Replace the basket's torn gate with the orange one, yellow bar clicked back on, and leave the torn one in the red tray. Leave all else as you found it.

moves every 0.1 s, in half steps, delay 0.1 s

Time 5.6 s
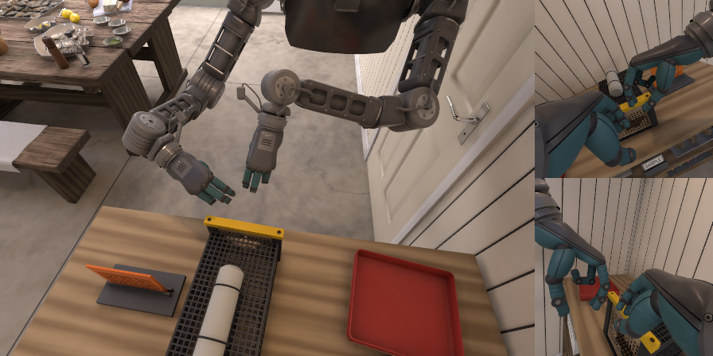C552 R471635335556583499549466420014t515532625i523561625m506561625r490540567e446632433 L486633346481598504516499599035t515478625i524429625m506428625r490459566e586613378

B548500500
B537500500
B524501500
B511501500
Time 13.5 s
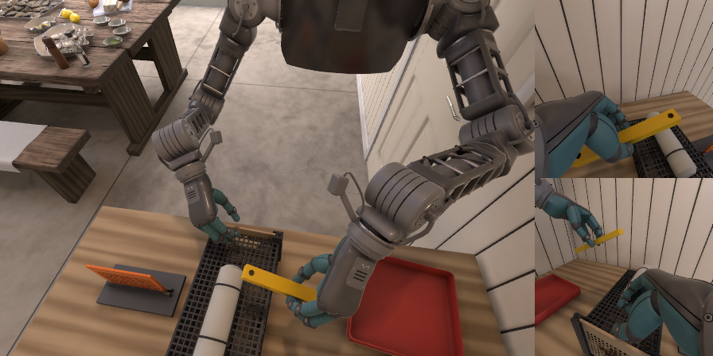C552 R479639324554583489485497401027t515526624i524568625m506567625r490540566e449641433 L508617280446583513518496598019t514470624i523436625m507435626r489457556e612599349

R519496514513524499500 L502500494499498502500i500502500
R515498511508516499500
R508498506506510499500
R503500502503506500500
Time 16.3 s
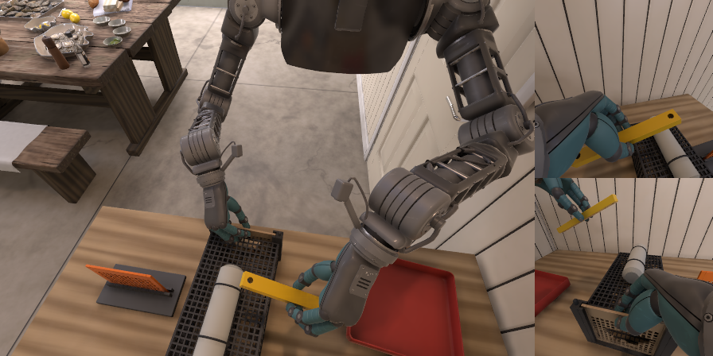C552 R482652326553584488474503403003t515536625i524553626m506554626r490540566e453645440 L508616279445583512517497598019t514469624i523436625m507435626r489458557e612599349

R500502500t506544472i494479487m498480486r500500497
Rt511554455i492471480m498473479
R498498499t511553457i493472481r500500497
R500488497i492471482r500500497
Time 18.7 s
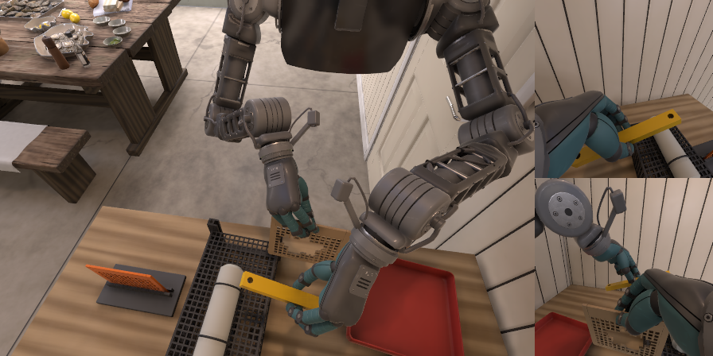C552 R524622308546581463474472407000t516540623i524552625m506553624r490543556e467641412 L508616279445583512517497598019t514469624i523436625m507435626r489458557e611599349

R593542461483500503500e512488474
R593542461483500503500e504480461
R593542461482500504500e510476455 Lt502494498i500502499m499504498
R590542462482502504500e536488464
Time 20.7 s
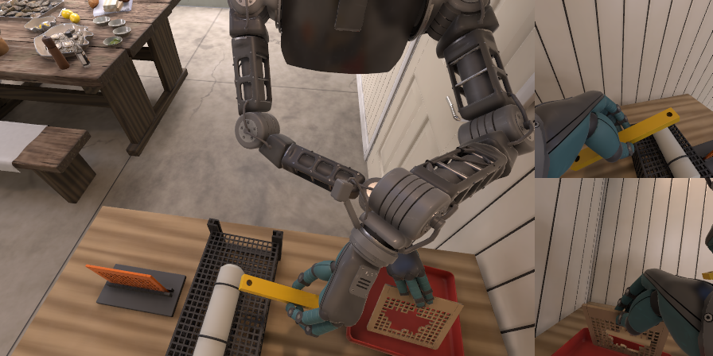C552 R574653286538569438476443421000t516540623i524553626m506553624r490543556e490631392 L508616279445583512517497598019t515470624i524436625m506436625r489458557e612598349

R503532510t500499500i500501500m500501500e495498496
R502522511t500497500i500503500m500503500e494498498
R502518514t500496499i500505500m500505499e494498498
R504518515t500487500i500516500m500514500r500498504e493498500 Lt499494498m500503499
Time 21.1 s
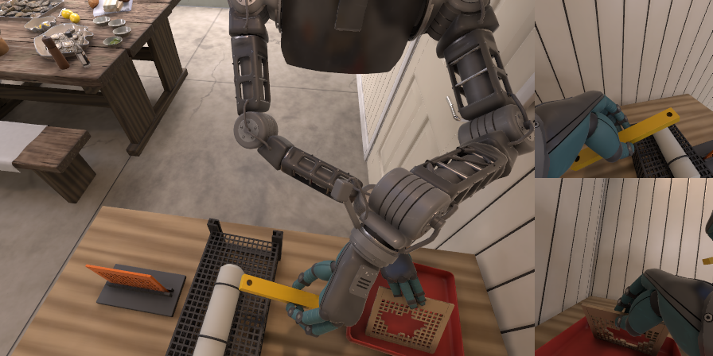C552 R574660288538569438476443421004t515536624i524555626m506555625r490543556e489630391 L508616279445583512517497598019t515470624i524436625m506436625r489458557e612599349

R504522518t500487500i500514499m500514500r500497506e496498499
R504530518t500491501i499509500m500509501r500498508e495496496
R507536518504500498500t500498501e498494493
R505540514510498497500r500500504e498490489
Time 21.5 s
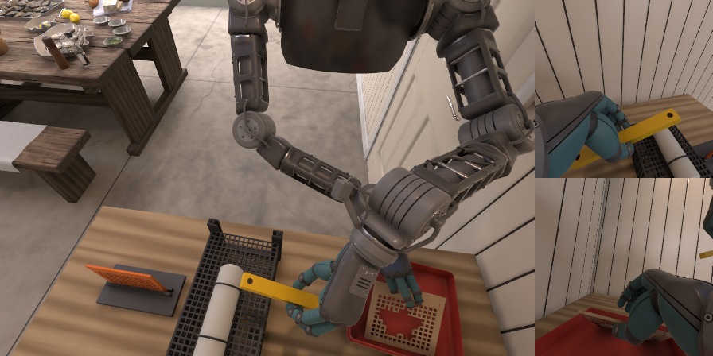C552 R575665292538569438476443421030t515524624i524568625m506569625r490540563e488630391 L508617279445583512517497598019t514469624i524436625m506436625r489458557e612599349

R505538511515498496500m500499500e499486487
R501538508e502486487
R502534507506500499500r500500501e506494495
R502526504e507502500
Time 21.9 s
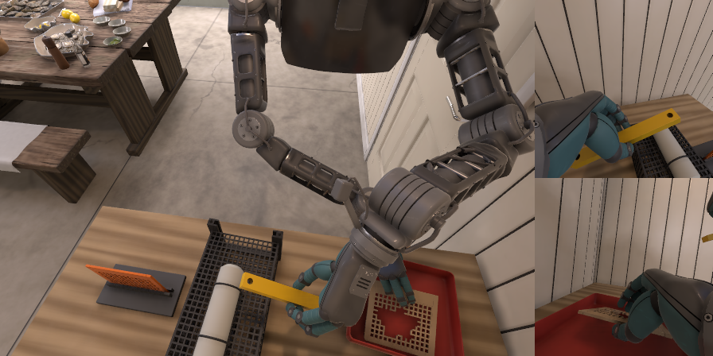C552 R576674294540572444475450417029t515524625i523568626m506568625r490540566e489627389 L508616279445583512517497598019t514469624i524436625m506436625r489458557e612598349

R504518505e508504503
R500510503
hold
hold
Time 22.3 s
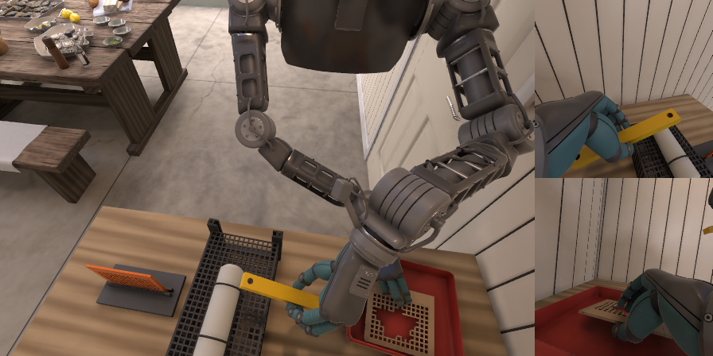C552 R576676295540573444475450417029t515525625i523568626m506568625r490540566e490628389 L508616279445583512517497598019t514469624i524436625m506436625r489458557e612598349

R500500503t500501500i500499500
R502498507
R504490515
R505480521
R499464524t500501500
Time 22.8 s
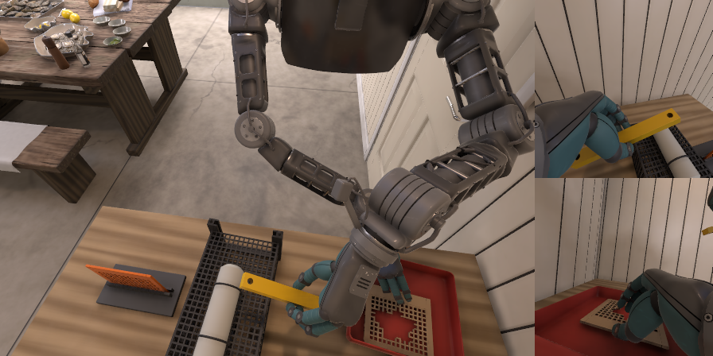C552 R577674298540573444475450417027t515525625i523567626m506568625r490540566e488629390 L508616279445583512517497598019t514469624i524436625m506436625r489458557e612599349

R492450524501500498500
R473438517504500498500e446490493
R452430512506500499500e430480491
R429430505507498498500e415476494
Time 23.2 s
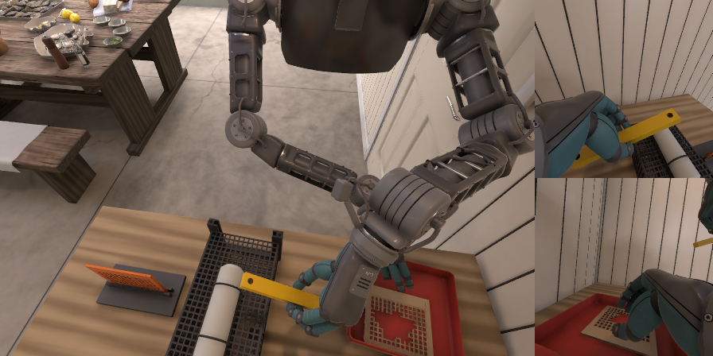C552 R572662302541574446475452416027t515526625i523567626m506568625r490540566e477627389 L508617279445583512517497598019t514469624i524436625m506436625r489458557e612599349

R414436502510498497500e406472500
R407440499510498497500e405468505
R405438497510498497500e407462509
R405438497510498497500e409456513
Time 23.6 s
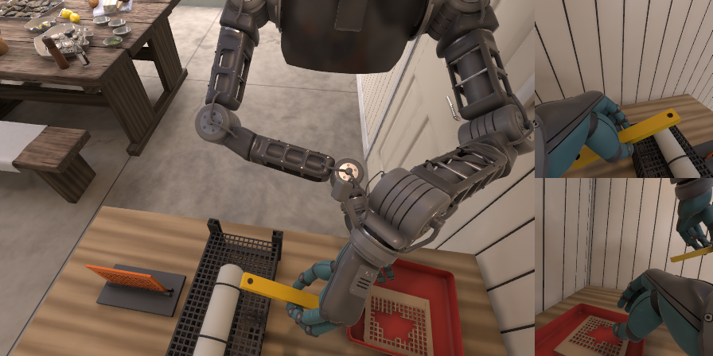C552 R556651302543576451475458413026t515526625i523567626m506568625r490540566e458620390 L508616279445583512517497598019t514469624i524436625m506436625r489458557e612599349

R404438499510498497500e412452515
R404442499510498497500e416450520
R404450499510498497500e420450528
R400462498511498495500e422448535
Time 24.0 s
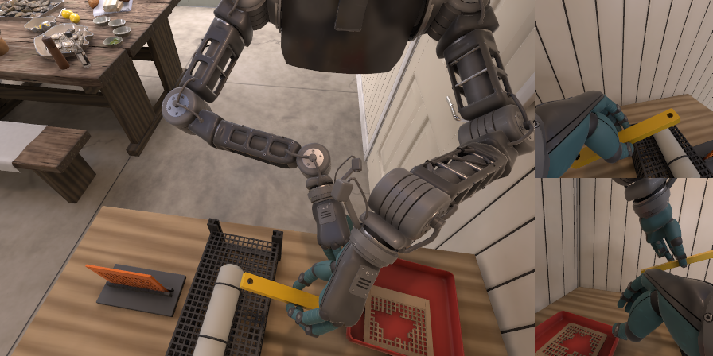C552 R536638302545578456475464410026t515526625i523567626m506568625r490540566e440610394 L508616279445583512517497598019t514469624i524436625m506436625r489458557e612599349

R395474497511498495500e426448540
R390486498512498497500
R390494498512498497500
R388498497512498497500
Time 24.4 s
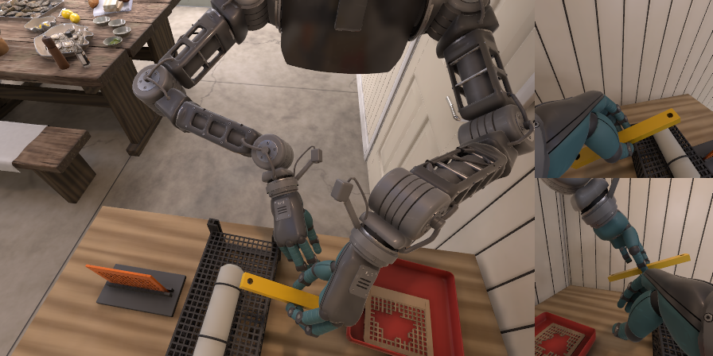C552 R513633302548580463475472407026t515526625i523567626m506568625r490540566e426600403 L508616279445583512517497598019t514469624i524436625m506436625r489458557e612599349

R388500497512498497500e449448549
R385500498511498495500
R385502498511498495500
R387502499512498497500
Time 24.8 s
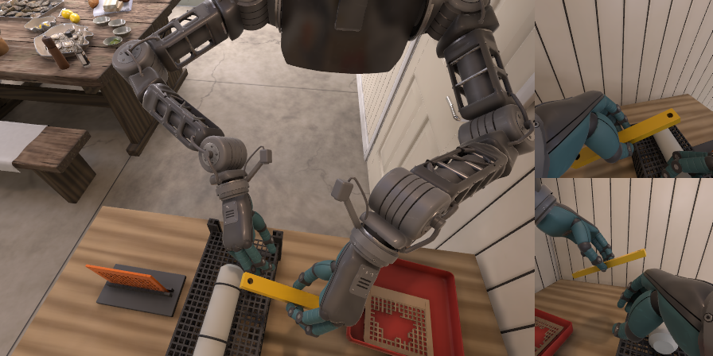C552 R490633302551581471476481405026t515526625i523567626m506568625r490540566e416590413 L508616279445583512517497598019t514469624i524436625m506436625r489458557e612599349

R390500498512498497500
R388500497512498497500
R388500497512498497500
R388500497512496497500
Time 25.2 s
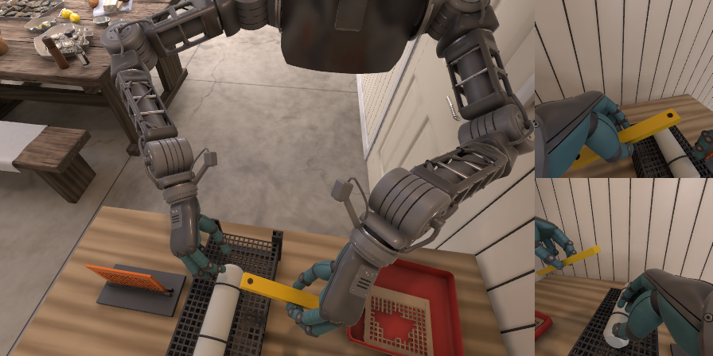C552 R466633301553582478476489403026t515526625i523567626m506568625r490540566e412584420 L508616279445583512517497598019t514469624i524436625m506436625r489458557e612599349

R387502499511496495500
R390504498510498497500e497494508
R390508498510498497500
R390512498507498498500
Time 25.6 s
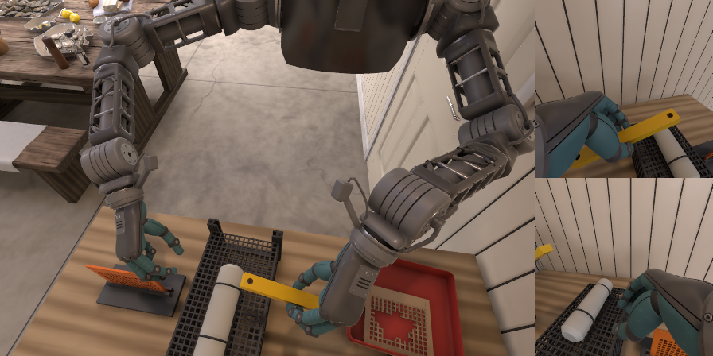C552 R440634301556582486478499402026t515526625i523567626m506568625r490540566e412583421 L508616279445583512517497598019t514469624i524436625m506436625r489458557e612599349

R392520498507498498500
R404522499
R418520500503500500500
R441516499503500500500
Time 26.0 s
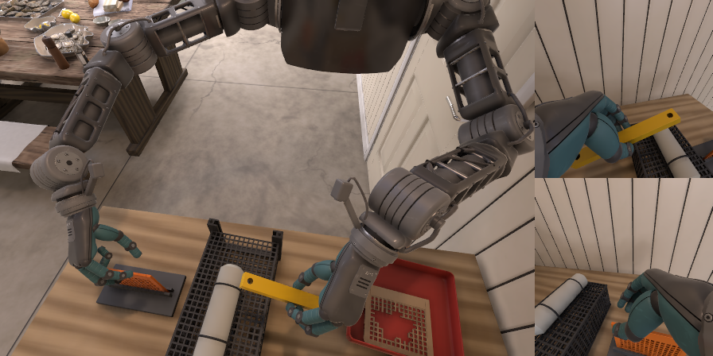C552 R419638301557581489479502402026t515526625i523567626m506568625r490540566e414587418 L508616279445583512517497598019t514469624i524436625m506436625r489458557e612599349

R463510500
R484504498
hold
R500500500
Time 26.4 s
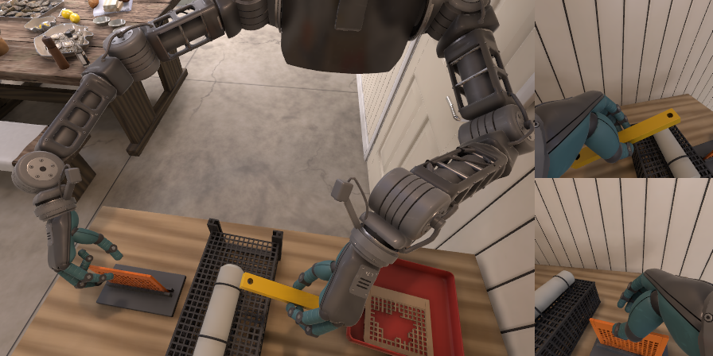C552 R414639301558581490479503402026t515526625i523567626m506568625r490540566e415588415 L508616279445583512517497598019t514469624i524436625m506436625r489458557e612599349

hold
R500502500
R500506500
R500512500
R498522499
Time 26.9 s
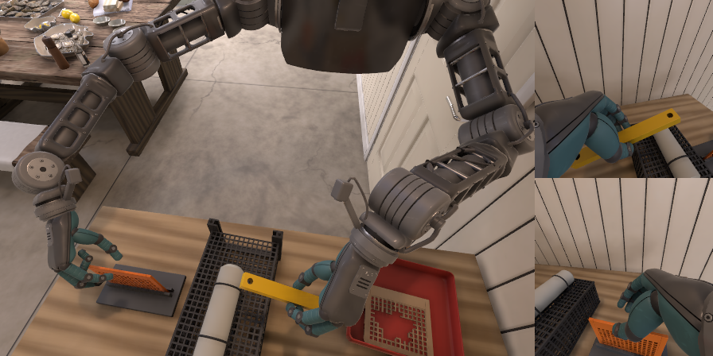C552 R414640301557581490479503402026t515526625i523567626m506568625r490540566e415588415 L508616279445583512517497598019t514469624i524436625m506436625r489458557e612599349

R497530500t500506500i500495500m500495500
R497536500
R500536500500502500500t500506500i500494500m500495500
R500528500t500506500i500494500m500495500
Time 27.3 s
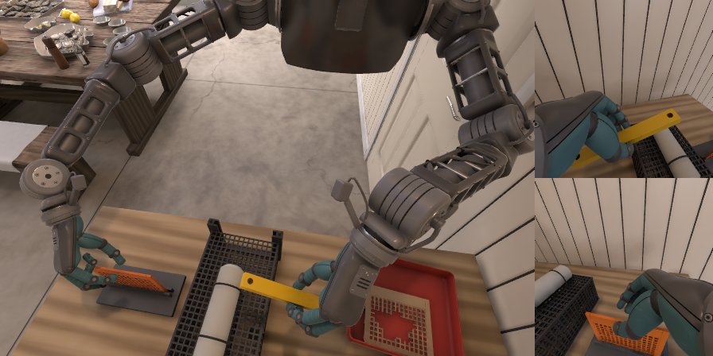C552 R414647301558581490479503402016t515532625i523562626m506563625r490540566e416591414 L508616279445583512517497598019t514469624i524436625m506436625r489458557e612599349

R500520500t500505500i500494500m500495500
R498510499t499506500i500494500m500495500
R500506500t499506500i500494500m500495500
Rt500501500i500494500m500495500
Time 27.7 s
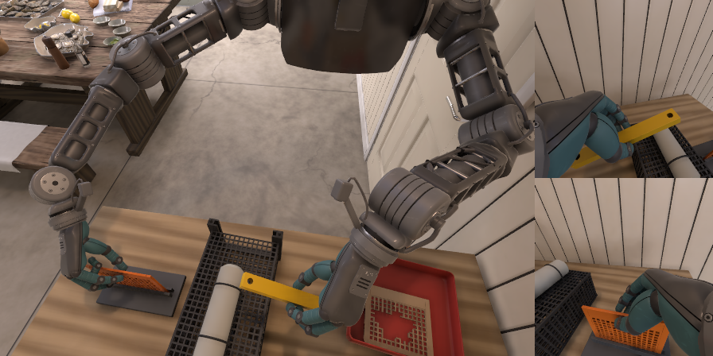C552 R414650301557581490478503402004t515537625i524555626m506557625r490540566e417592414 L508616279445583512517497598019t514469624i524436625m506436625r489458557e612599349

Rt500500499m500495500
Ri500498499m500495500
Rt502528489i497488495m500491495r500500499
Rt507549471i494478488m499482487r500500497
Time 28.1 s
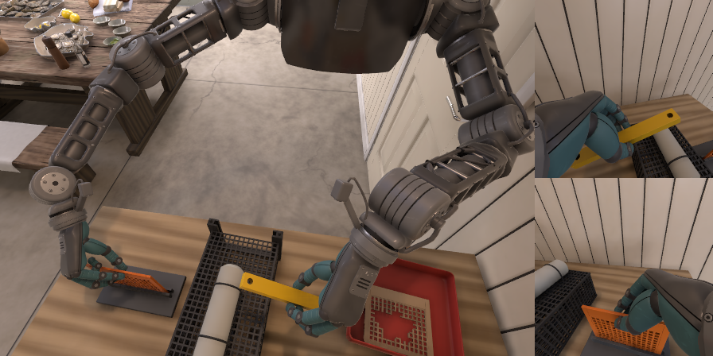C552 R414650301557581490478503402001t515536625i524552626m506553626r490540566e417592414 L508616279445583512517497598019t514469624i524436625m506436625r489458557e612599349

Rt511559452i491470481m498474479
R500502500t511557454r500500497
R500500500i491469480r500500497
R500494500t510554458i491470482m498475482e497488498
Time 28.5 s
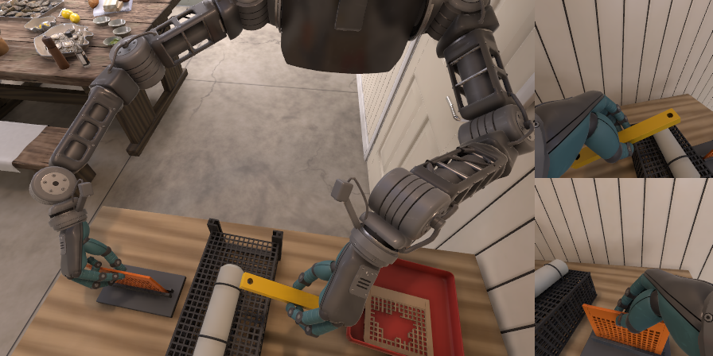C552 R414650301557581490478503402000t515540624i524552626m506553625r490540562e417592414 L508616279445583512517497598019t514469624i524436625m506436625r489458557e612599349

R502486501t509551464i492473484m498477484r500500497e495486504
R502470501t507546471i493476487m498480487r500501497
R506458502t507544473i493477488m498481488
R516444505r500501498
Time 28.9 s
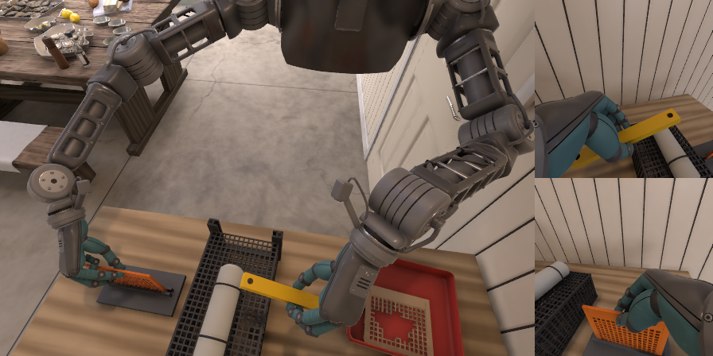C552 R414646302557581490478503402000t515540624i524552626m507553625r490541558e415589415 L508616279445583512517497598019t514469624i524436625m506436625r489458557e612599349

R532438511
R552438521t507547470i492475487m497479486r500501498
R568440525t508551464i491473484m497476484
R580442529500502500500t510554458i490470482m497474481r500501499
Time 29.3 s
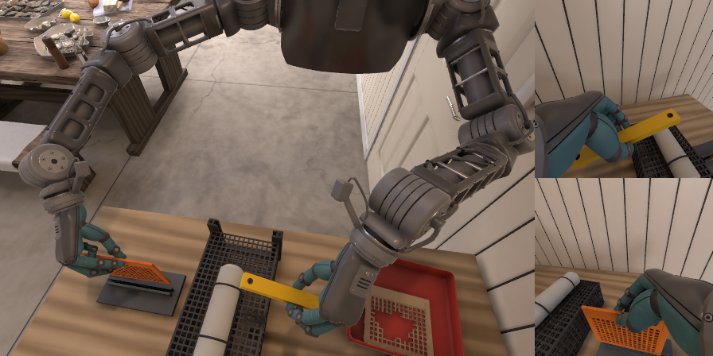C552 R422634305557581490478503403000t515540624i525552626m507554625r490542556e411583423 L508616279445583512517497598019t514469624i524436625m506436625r489458557e612599349

R584442532t511555455i490469480m497473480
R585440533r500501500
R586442531501500498500e490470530
R589446531501502498500
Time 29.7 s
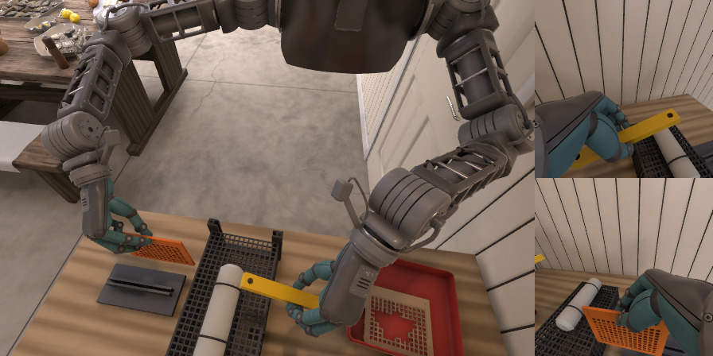C552 R440621311557581489477503403000t515540624i524552626m506553625r490543556e408577431 L508616279445583512517497598019t514469624i524436625m506436625r489458557e612599349

R590452534
R591464535
R594474534500502500500
R597490534
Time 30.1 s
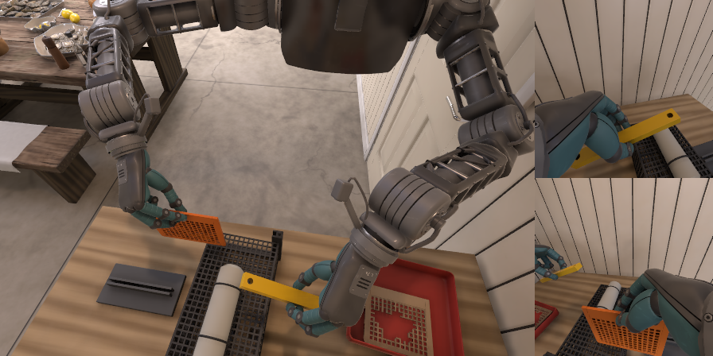C552 R458613318557581488476503403000t515540624i524552626m506553625r490543556e407575434 L508616279445583512517497598019t514469624i524436625m506436625r489458557e611599349

R594500534
R580506529
R565508523
R545508516
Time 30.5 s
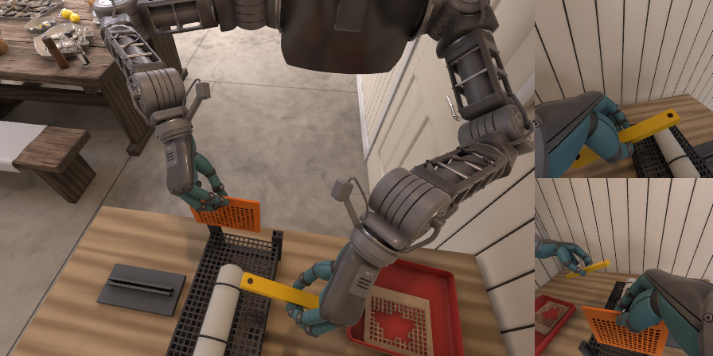C552 R478613325557581488475503403000t515540624i524552626m506553625r490543556e408575432 L508616279445583512517497598019t514469624i524436625m506436625r489458557e611599349

R529504511
R514502505
hold
hold
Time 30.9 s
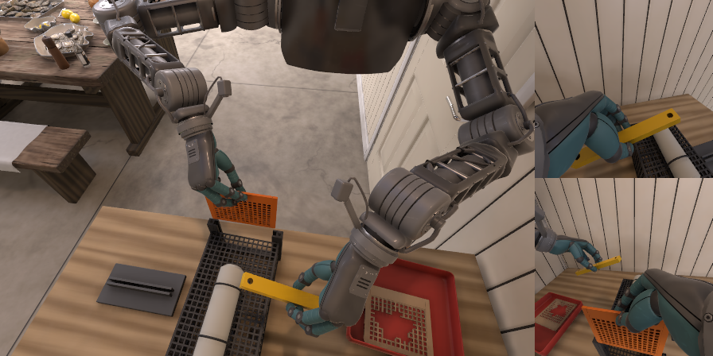C552 R482614326557581488475503403000t515540624i524552626m506553625r490543556e408576431 L508616279445583512517497598019t514469624i524436625m506436625r489458557e611599349

hold
R498500499500502500500
R497502500498502499500
R497506500497502498500
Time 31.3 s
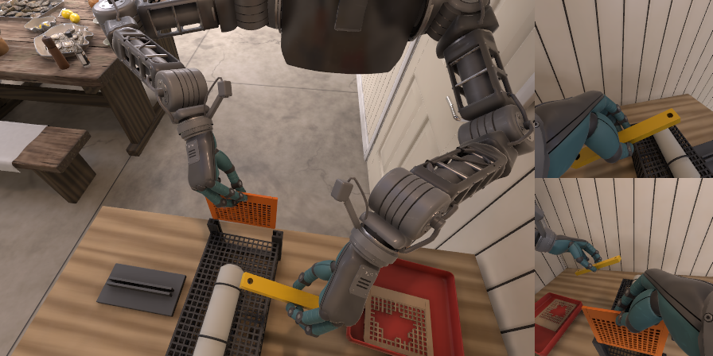C552 R482614326557581487474503403000t515540624i524552626m506553625r490543556e408576431 L508616279445583512517497598019t514469624i524436625m506436625r489458557e611599349

R497510500495504496500
R497510500495504496500
R499510502496504499500
R499510502
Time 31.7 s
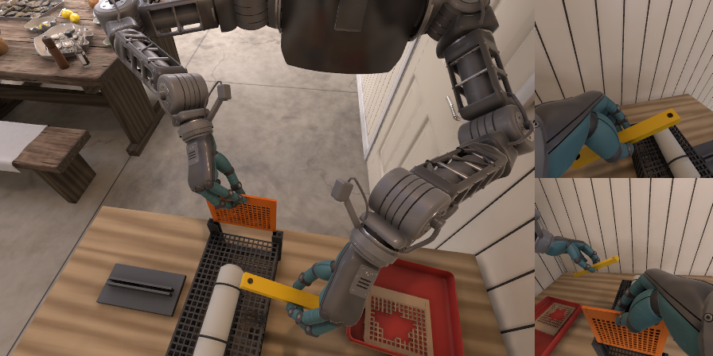C552 R481616326558580483472500404000t515540624i524552626m506553625r490543556e408577433 L508616279445583512517497598019t514469624i524436625m506436625r489458557e612599349

R500510500
R498510499
R498510499
R500510500
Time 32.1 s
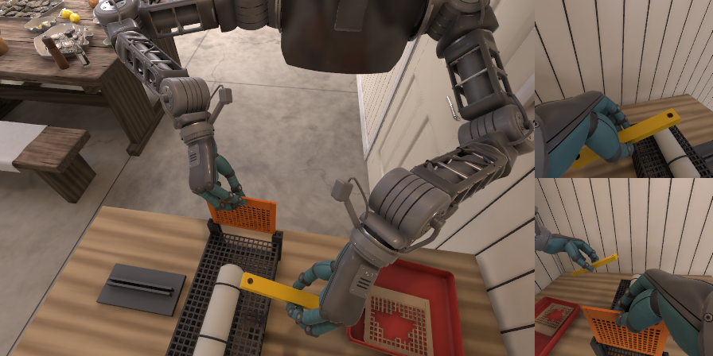C552 R481618326558580483471500404000t515540624i524552626m506553625r490543556e408577433 L508616279445583512517497598019t514469624i524436625m506436625r489458557e612599349

R500508500
R500506500
hold
hold
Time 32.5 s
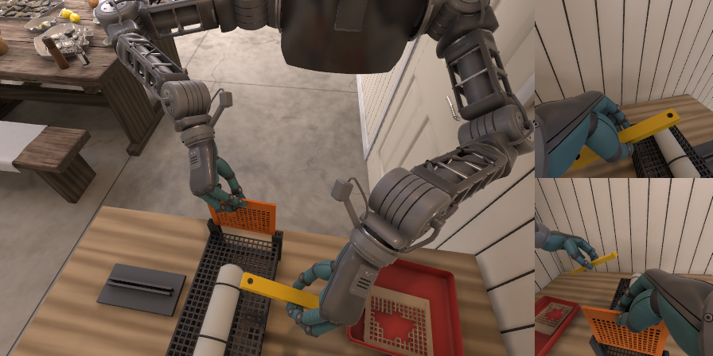C552 R481619326558580483471500404000t515540624i524552626m506553625r490543556e408578433 L508616279445583512517497598019t514469624i524436625m506436625r489458557e611599349

hold
R500506500
R500514500
R502534501
R502552501
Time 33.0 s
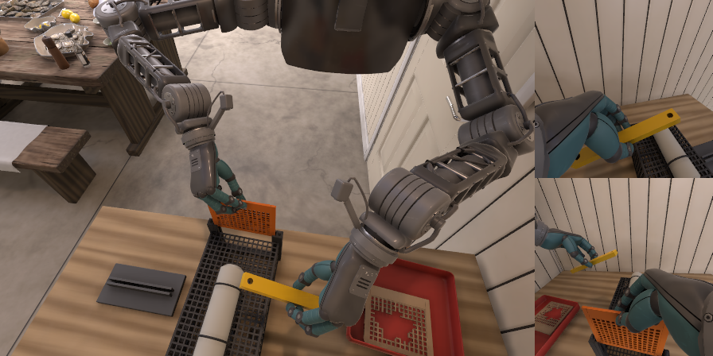C552 R481624326558580483471500404000t515540624i524552626m506553625r490543556e408579433 L508616279445583512517497598019t514469624i524436625m506436625r489458557e611599349

R500568500
R501578498498500499500e503516492
R500582500
R500580500
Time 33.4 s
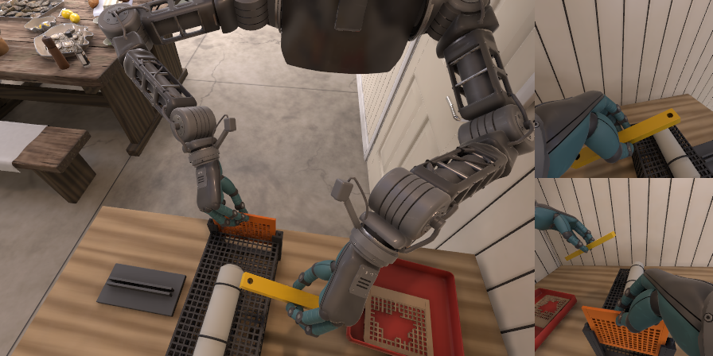C552 R482638326558579482472499404000t515540624i524552626m506553625r490543556e409582431 L508616279445583512517497598019t514469624i524436625m506436625r489458557e612598349

R500570500
R502554501t507546471i493475486m498478485
R500534500500500500500t502518494i497491497m499492496
R498520499t500499500i500501500m500501500
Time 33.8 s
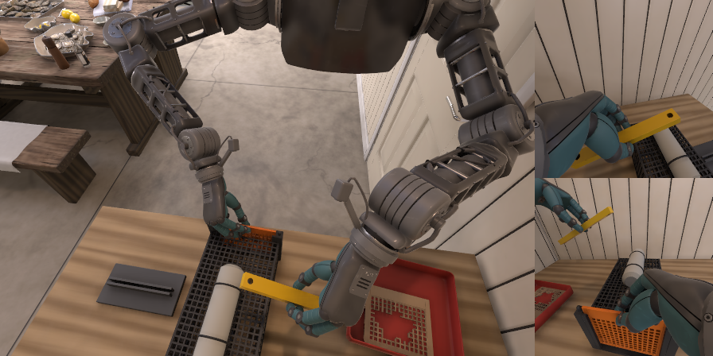C552 R482650326558579482472500404000t515539624i524553626m506554625r490543556e410587430 L508617279445583512517497598019t514469624i524436625m506436625r489458557e612599349

R498508499t500497500i501503500m500503500
Rt500496499i500505500m500505500
R500500500t500486499i501515499m500516500r500498504
Ri499514499m500513500r500499505
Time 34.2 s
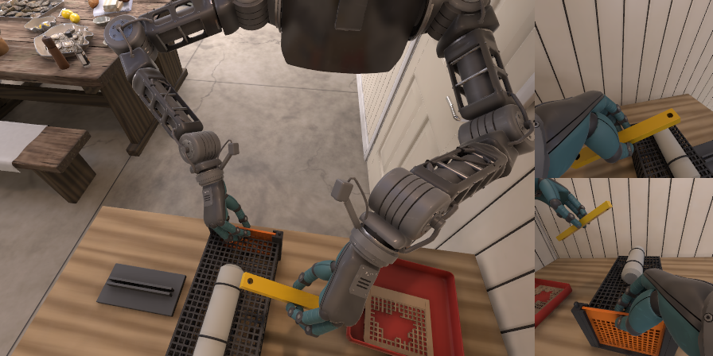C552 R481651326558579482472499404011t515534624i524559626m506561625r490543557e410587430 L508616279445583512517497598019t514469624i524436625m506436625r489458557e612599349

Rt500492500i500509499m500507500r500499505
Ri499502500r500499505
Rt500495500i500505500m500504500r500499505 L499500502
R500492500t500491500i500509500m500509500r500499504 L494502508498502499500
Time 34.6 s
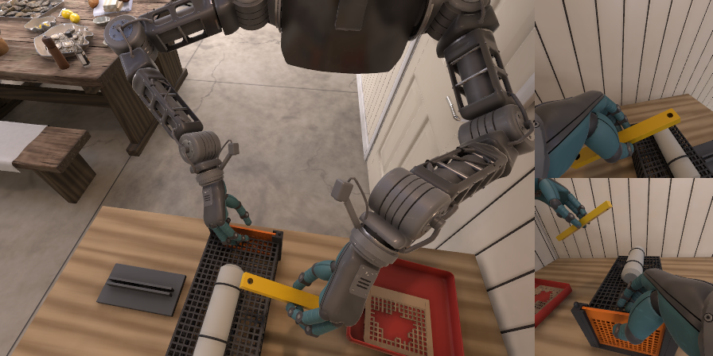C552 R481651326558580482472500404032t515523624i524570625m506570625r490541564e410587430 L508616279445583512517497598019t514469624i524436625m506436625r489458557e612599349

R499484502i500508500 L489508519498502496500
R493468502500496500500 L478514536499500492500
R482456504500492500500 L469520552498500489500
R461448506500486500500 L461526566496500485500
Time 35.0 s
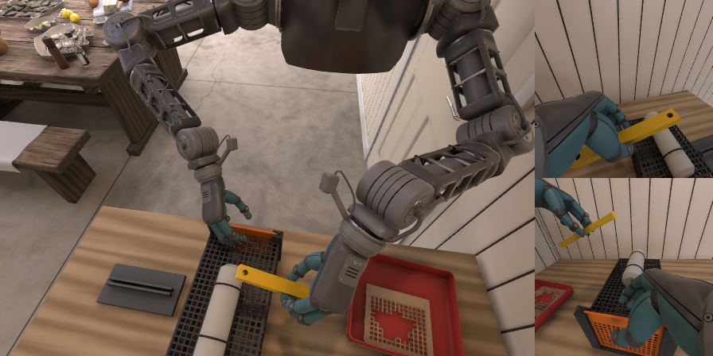C552 R479644327559580485475500403046t515516624i524577625m506577625r490541566e409584431 L503620288451586511518497598019t514469624i524436625m506435625r489458557e610600350

R445450511502480501500 L457530575497502483500
R433458513500478500500 L457528572497502483500
R431470516500476500500 L463526564498500486500
R428478517500476500500 L466524560498500486500e472500501
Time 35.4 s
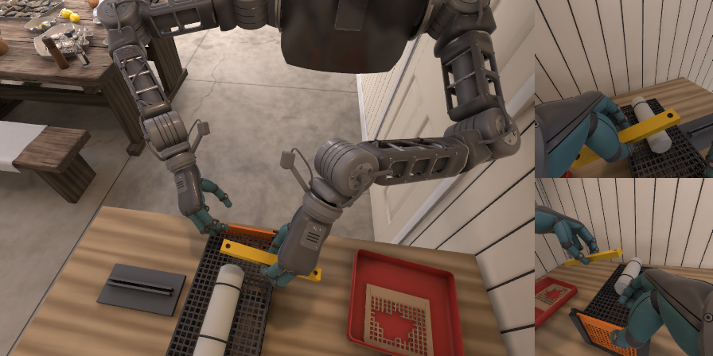C552 R465636330560580494491500400046t515516624i524577625m506577625r490541566e407578439 L495626302461591509518497598019t514469624i524436625m506436625r489458557e605602351

R417480521501472498500 L460528568496502485500e463498503
R407484526501468498500 L456532574496502482500e455500507
R407484526498468499500 L456536577497502483500e453506510
R419486522498472499500 L461540570497500483500e453508513
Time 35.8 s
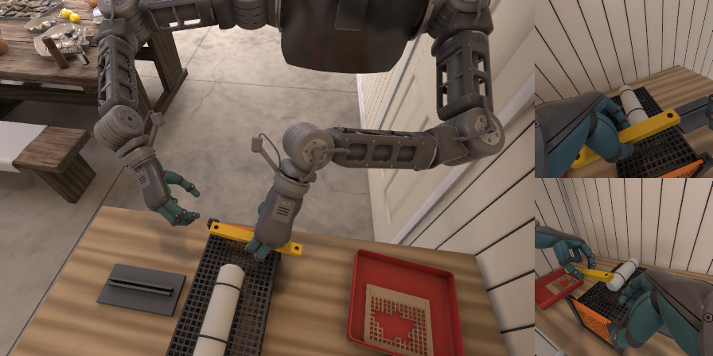C552 R448633335560579506509500400046t515516624i524577625m506577625r490541566e407576444 L487632315471595508519498598019t514469624i524436625m506436625r489458557e596602352

R441492516500480500500 L469538556498500486500e461508513
R462494512500486500500 L475534544497500490500e469508512
R481498506 L484526528499500494500
L491518518501502496500
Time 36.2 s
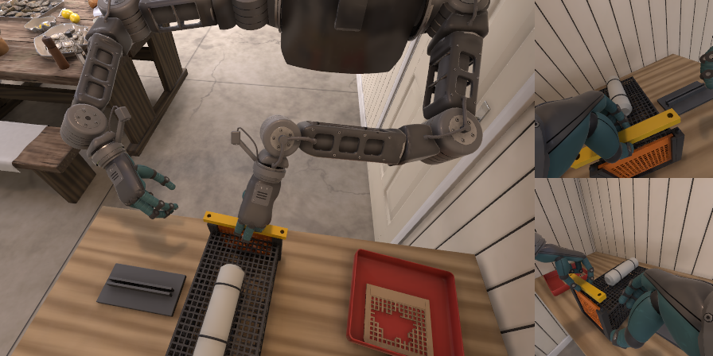C552 R439631338560579512520500402046t515516624i524577625m506577625r490541566e407576443 L482640325478597506518498598019t514469624i524436625m506436625r489458557e589604354

L497508508
hold
hold
hold
L498500499
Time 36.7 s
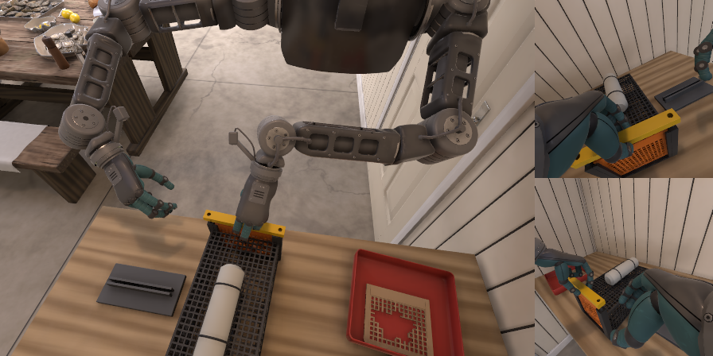C552 R439631338560579512520500402046t515516624i524577625m506577625r490541566e407576443 L482641326479598507519498598019t514469624i524436625m506436625r489458557e588604355

L499502502498498499500
L499506502498496496500
L498508503e493494500
L499510502500498497500e495488496
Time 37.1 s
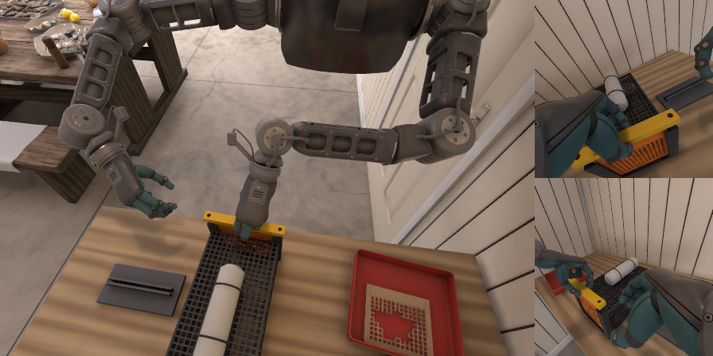C552 R439631338560579512520500402046t515516624i524577625m506577625r490541566e407576443 L482642326480598505517498598019t514469624i524436625m506436625r489458557e587604355

L500510500e499486494
L500512500e499488494
L500510500
L500508500
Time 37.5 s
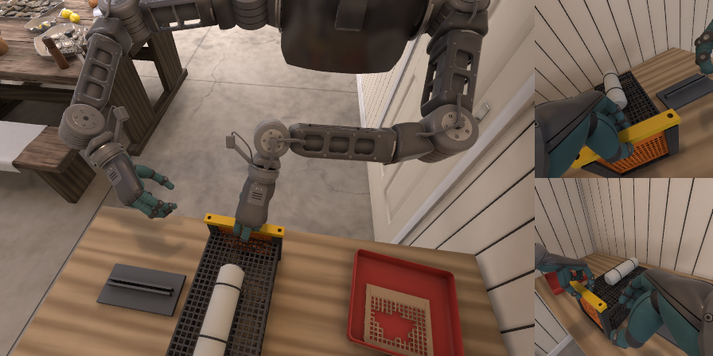C552 R439631338560579512520500402046t515516624i524577625m506577625r490541566e407576443 L482644327481598505517498599019t514469624i524436625m506436625r489458557e587602354

L500506500
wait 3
Lt500491498i500504499m500505498r500500501
L500502500t501478493i499510497m500511496r501500502
L500504500t503465485i498517494m499517492r501500501
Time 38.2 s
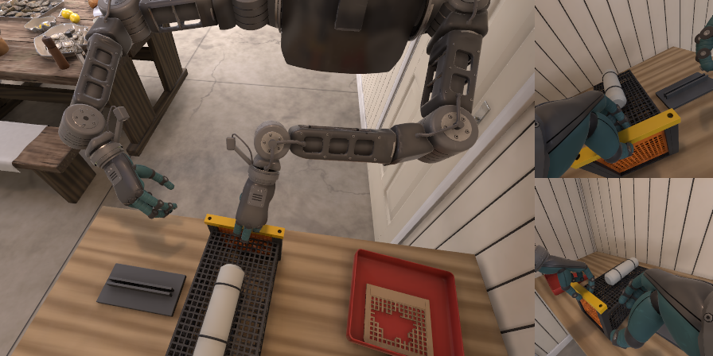C552 R439631338560579512520500402046t515516624i524577625m506577625r490541566e407576443 L482645327481598505517498599017t514469624i524437625m506436625r490458558e587602354

L500506500t504462482i497518493m499519491r500500499
L500510500i497519493m499520491
L500516500t505462481r500499498
L500522500e500500500
